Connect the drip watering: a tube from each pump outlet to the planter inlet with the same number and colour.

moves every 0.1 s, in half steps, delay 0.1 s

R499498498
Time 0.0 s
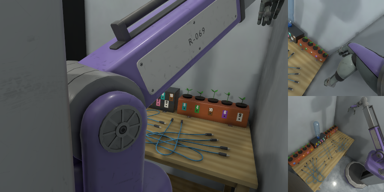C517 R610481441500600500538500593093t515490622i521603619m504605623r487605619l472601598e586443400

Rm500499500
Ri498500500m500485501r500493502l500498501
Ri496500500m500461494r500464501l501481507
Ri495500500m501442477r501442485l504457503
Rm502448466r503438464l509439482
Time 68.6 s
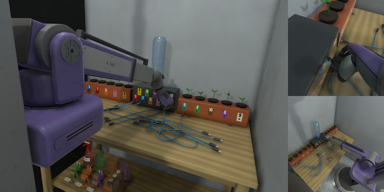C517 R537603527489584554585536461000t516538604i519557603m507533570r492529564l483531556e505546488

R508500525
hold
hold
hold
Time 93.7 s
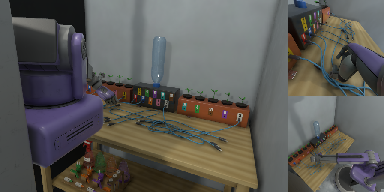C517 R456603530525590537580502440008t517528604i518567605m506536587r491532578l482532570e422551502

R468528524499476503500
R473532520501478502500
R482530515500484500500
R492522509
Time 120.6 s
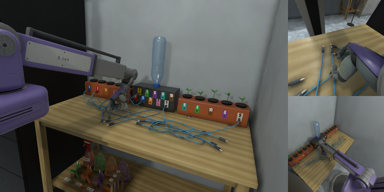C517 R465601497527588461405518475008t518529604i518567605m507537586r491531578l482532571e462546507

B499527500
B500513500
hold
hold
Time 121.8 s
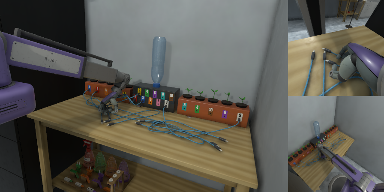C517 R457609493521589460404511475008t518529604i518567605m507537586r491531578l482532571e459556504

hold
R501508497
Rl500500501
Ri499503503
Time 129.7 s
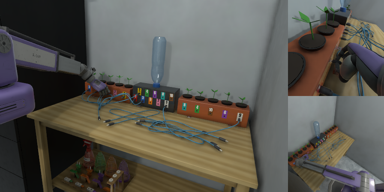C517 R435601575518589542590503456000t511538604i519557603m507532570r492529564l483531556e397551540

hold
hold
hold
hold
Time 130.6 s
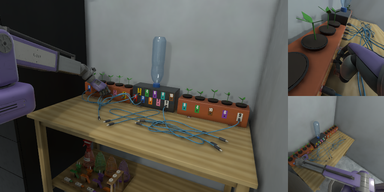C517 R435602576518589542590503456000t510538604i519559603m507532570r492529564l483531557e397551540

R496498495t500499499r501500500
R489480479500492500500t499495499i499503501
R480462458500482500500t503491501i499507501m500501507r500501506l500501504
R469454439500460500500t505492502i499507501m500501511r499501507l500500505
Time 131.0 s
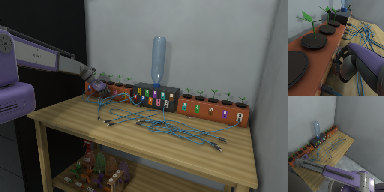C517 R433600573516589542591503459000t510534603i518562604m507532570r493529565l483531556e395548534

R463462428500440500500t506496501i499504501m500501508r499500505l499501509
R461476429500430500500t504499500m499503509r499502508
R464488436500426500500m499501504l499501505
R467496446500426500500t501500500m500501503
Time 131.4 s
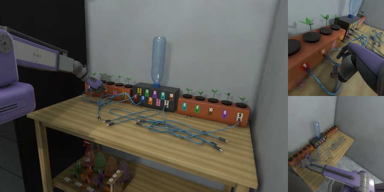C517 R425594560499589545600503498008t516528604i518567605m506534581r492530574l482531565e395543508

R470502447498426501500t501500500m500501503r500501502l500501505
R470504447498426501500
R468502449501426502500m500501503r500500501
R468500449501424502500m500501502
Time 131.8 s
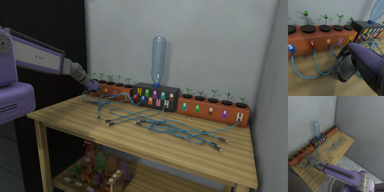C517 R418594550477590537588503547008t517528604i518567605m506535585r492532578l482532570e402542490

R471502451501426502500m500501502
R469502451500424500500
R468502454501424502500
R465502453501424502500
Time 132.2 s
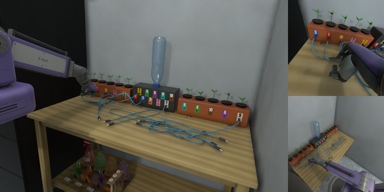C517 R411595539463590521554502584008t517528604i518567605m506536587r491532578l482532570e411542480

R468504454501424502500
R467506452501424502500
R465506453499424503500
R464508451499424503500
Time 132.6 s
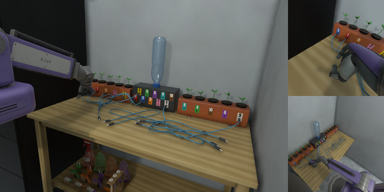C517 R404596529457590501506502600009t517528604i518567605m506536587r491532578l482532570e418543479

R465510453499424503500
R464514451499424503500
R466516455498426501500
R473518463496442501500
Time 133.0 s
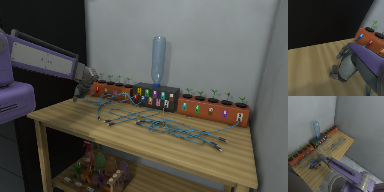C517 R397598519462591480457502590009t517528604i518567605m506536587r491532578l482532570e421546485

R483518474496460501500
R491512486497480503500
R498504494499492503500
hold
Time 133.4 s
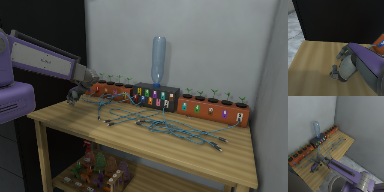C517 R394601514468590471436502577009t517528604i518567605m506536587r491532578l482532570e421548488

hold
hold
B500497500
B500489500
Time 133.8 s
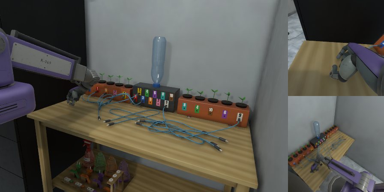C517 R394601514468590471436502577009t517528604i518567605m506536587r491532578l482532570e421548488

B500477500
B501465500
B501454500
B501445500
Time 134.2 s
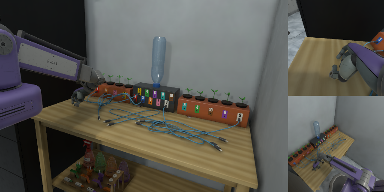C517 R407601509468590471436502577009t517528604i518567605m506536587r491532578l482532570e434548483

B501439500
B501435500
B501432500
B501432500
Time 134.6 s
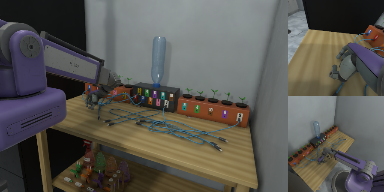C517 R432601500468590470436502577009t517528604i518567605m506536587r491532578l482532570e459548474

B501436500
B501442500
B501449500
B501458500
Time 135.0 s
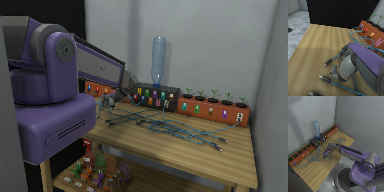C517 R455601491467590471436502577009t517528604i518567605m506536587r491532578l482532570e482548465

B501469500
B500481500
hold
hold
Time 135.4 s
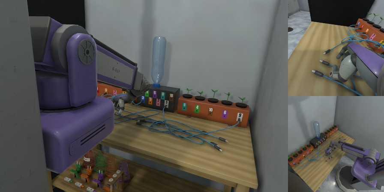C517 R464601487467590471436502577009t517528604i518567605m506536587r491532578l482532570e491548461

hold
hold
hold
R491504492494500496500t500502500i500498500
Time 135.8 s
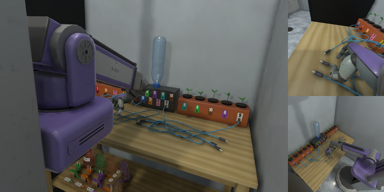C517 R463601488468590471436502577009t517528604i518567605m506536587r491532578l482532570e490548462

R480512485488500489500t501505500i501495500
R470524479482500485500t500505500i501495499
R466534475482500483500i501495499
R475536481485500488500
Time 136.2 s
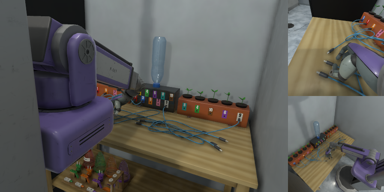C517 R458606484476589461437516576001t517533604i519562605m506536587r491532578l482532570e483549462

R486530490t500501500
R494518500503502501500t500502500
R493508504511506507500t501502498i501495498m500500499r500499498l501500500
R491504510518508515500t500500499i500499500m500501500r500500499l500500501
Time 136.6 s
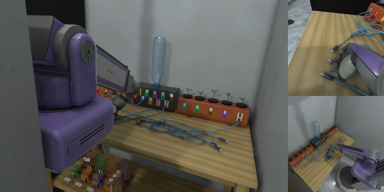C517 R456610483476589461438517577000t518535604i519560604m506536587r491531578l482532570e481553461

R492506513523510520500t500501500
R495510510517508513500t499500501i499502501
R497512503
hold
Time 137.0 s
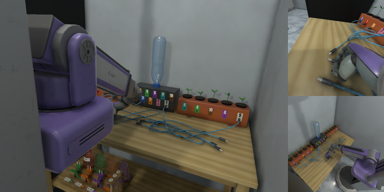C517 R454612486466590472441503581000t518535604i519560604m506537587r491532578l482532570e482557458

hold
Rt500504498i500496498m500499499l501500500
Rt502515492i503487492m500498496r500499496l501500497
Rt503523485i505479484l502499496
R500504500t503525482i505478482m500498496r500499496
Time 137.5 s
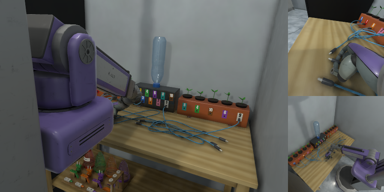C517 R454612486466590473441503581000t518536603i519558602m507535584r492531576l482532568e482557458

R502498499t503526482i505479483m500498496r500499496l502499496
R509474503500508500500t503526481i505480485m500498496r500499496l501499496
R520446510501518502500t503526480m500499496r500499496
R540434525503538501500t504525480i504482486m500499496r500499496l501500496
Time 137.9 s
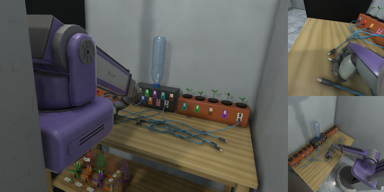C517 R456607487464590474446502584000t517537605i519557602m507533579r492530572l483530563e483553457

R556444536503554501500t504521484i504485489m500499496r500499496l501500496
R567460543502566499500t504523481i504483487m500499496r500499496
R567472543504568499500t505525479i505481485m500499496r500499496l500500497
R567482541504568499500t505526478i505480484m500499496r500500496
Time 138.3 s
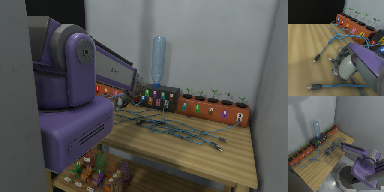C517 R467599495457590492484501599000t517537605i519557602m507532575r492529568l483530559e487546451

R566488539504566499500m500500496r500500496l500501498
R566490539504566499500t504526477
R563492536503566497500m500501498r500500497
R560494533503566497500
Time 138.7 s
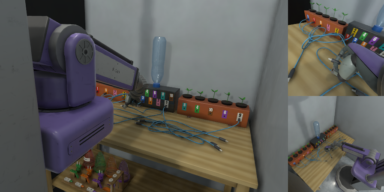C517 R480597504459590512528500596000t517538605i519557603m507532571r492529564l483531556e487544449

R559496531503568495500
R558498527503568495500
R554498524503568495500
R551500519503566495500
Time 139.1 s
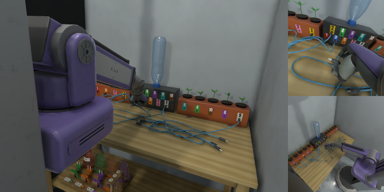C517 R492596510470591530568498574000t517538605i519557603m507533570r492529564l483531556e482544450

R547500516503566495500
R546502512503568495500
R545502508501568496500
R544502506500568494500
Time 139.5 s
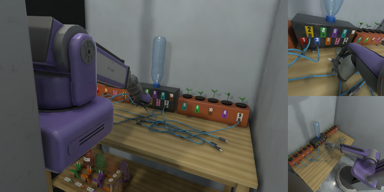C517 R502597513488591540593496537000t517538605i519557603m507533570r492529564l483531556e476545457

R544502506500568494500
R543506509500568494500
R543510509498568494500
R547516516498568494500t505526476i505480485
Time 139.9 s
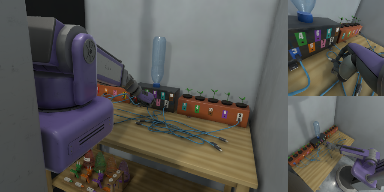C517 R511598514510591541599493492000t517538605i519557603m507533570r492529564l483531556e473547470

R548520524499564496500
R542524532497546499500
R532524533497528499500
R518514521499512498500
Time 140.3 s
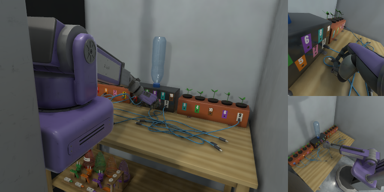C517 R520603520523591534591492460000t518538605i519557603m507533570r492529564l483531556e476553487

R507504508t503523479i504483488m500500499l501500500
Rt503519483i503487492m500499498r500500498l501500498
Rt502515487i502491495
Rt502514489i501492497l501500500
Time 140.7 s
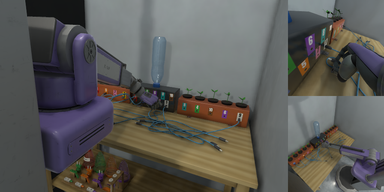C517 R521604521525591534590491458000t518538604i519559604m507532569r493529563l483531555e477554489

R503498509500498500500i502490495
R511498526502494499500
R515498537502494499500t501512490i502488493m500501501r499500500l500500502
R515498533502496499500
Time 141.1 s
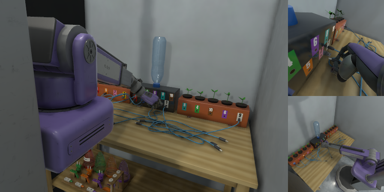C517 R522604525524591535592491461000t519538603i518560605m507532568r493528563l483531555e478554493

R513498525
R510498516
R506498511
R505498509
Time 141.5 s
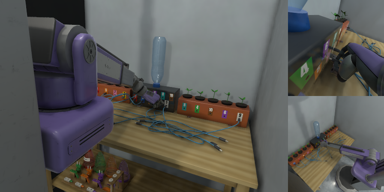C517 R524604530524590535592491461000t519538603i519559605m507532570r492528563l483531556e480554496

R504498507
R506498504t502514490i503487492
Rt502516488i503485490
Rt503519486i504483488
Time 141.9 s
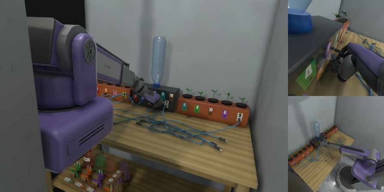C517 R524603531524590536592491461000t517538603i519559604m507532570r492528563l483531556e480554497

Rt503521484i504481486
Rt504524480i505478483
R503500503t504525479i505478483
Rt505525478i505479484
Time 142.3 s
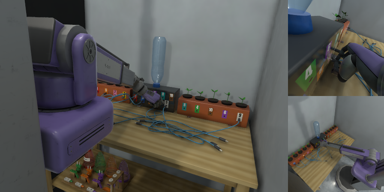C517 R524603531524590536592491461000t517538604i519557603m507533570r492528563l483531556e480554497

R502500506
R503500508
R506500511
R507500515
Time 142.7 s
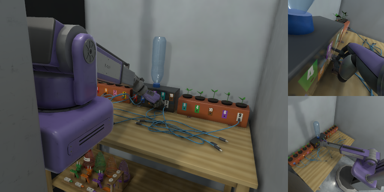C517 R525603532524590536592491461000t517538604i519558603m507533570r492528563l483531556e480554498

R509500520
R508500525
R510502528t506524480i506478482
R510502528
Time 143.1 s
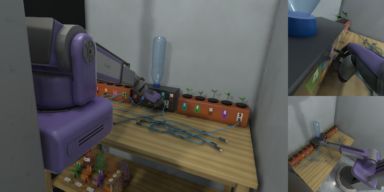C517 R525603534524590536591491461000t515539604i519558603m507533570r492528563l483531556e481554501

R508502523
hold
hold
R506504519
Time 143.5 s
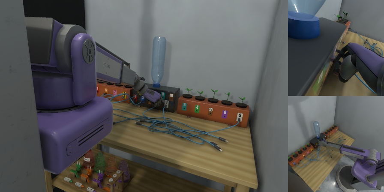C517 R525603534524590536591491460000t514539604i519558603m507533570r492528563l483531556e481554501

hold
hold
R503504509t506520485i504481486
R498504501t503508495i502492495
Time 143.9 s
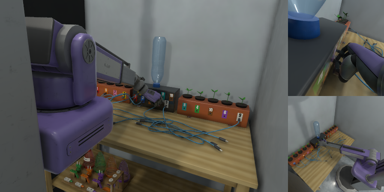C517 R525603534524590536591491460000t514539604i519558603m507533570r492528563l483531556e481554501

R497504499t500499500i500501500r500500501l500500501
R497504499r500500501l500500501
Rt499499500i499501501r500500499l501500500
R496500495498498501500t499499500r500500499l500500499
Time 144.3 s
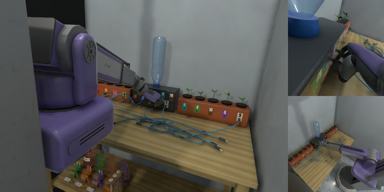C517 R525603534524590536592491461000t514537604i519560603m507533570r492528564l482531556e481554500

R490484478498490501500t499497501i499502501
R483468455499478503500t500492500i499506501m500500503r500500503l500500502
R478460434499456504500t503492500i499508501m500499507r500501506l500500508
R477466425497436505500i499505501m500502508l500501511
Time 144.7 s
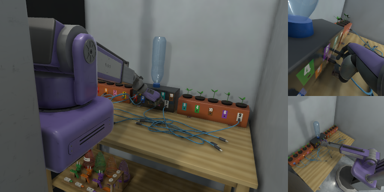C517 R522598527517591538597492475004t514531604i518566605m507532572r492529566l482531558e480549488

R479478425496426506500t503498500m499502511r499502509l500500508
R480488429496426506500i500499500m499503509l500501506
R482496432494424506500t501500500m500502507r499502506l500501502
R483498436493424504500t501500500m500501503r500501503l500501502
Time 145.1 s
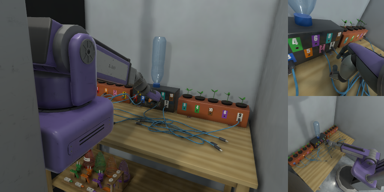C517 R516596512494593537596496527008t517529604i518567605m506535584r491531575l482532567e485544461

R487500441494426502500m500501503r500501502l500501502
R488502441494428502500m500501502l500501504
R487504441494426500500r500500501
R485504442492424501500m500501501l500500501
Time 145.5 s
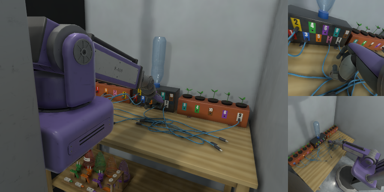C517 R513596500478594525572499569008t517529604i518567605m507536586r491532578l482533570e495542446

R483504442494422500500l500500501
R483506442493422498500
R482508441493422498500
R482508441492424496500
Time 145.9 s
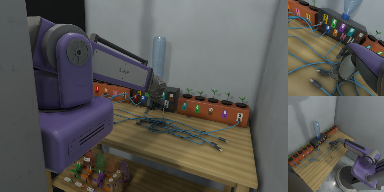C517 R510598488472596507528501596008t517529604i518567605m506536587r491531578l481532570e505542438

R482508441492422496500
R482508441494424496500
R481508443494422496500
R481506443494422496500
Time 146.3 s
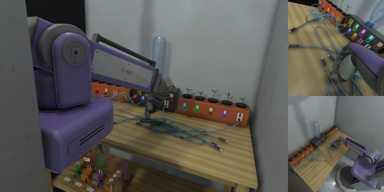C517 R506599476478597490476505597008t517529604i518567605m506536587r491531578l481532570e512542437

R482506447494422496500
R483506449494424496500
R483506455494422496500
R485504461494424496500
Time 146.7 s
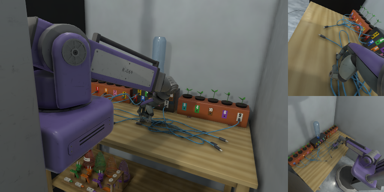C517 R503601465491597479432509572008t517529604i518567605m506536587r491531578l481532570e514542440

R485504469493422498500
R487502479489422499500
R488498496485424499500
R491496511480426496500
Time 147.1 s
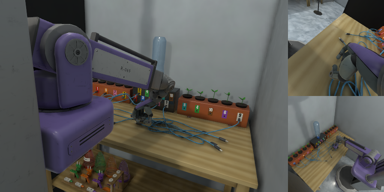C517 R501601461505596473405513528008t517529604i518567605m506536587r491531578l481532570e511543451

R494494532477428495500
R498492549472430492500
R500498551475446494500
R501504542482464496500
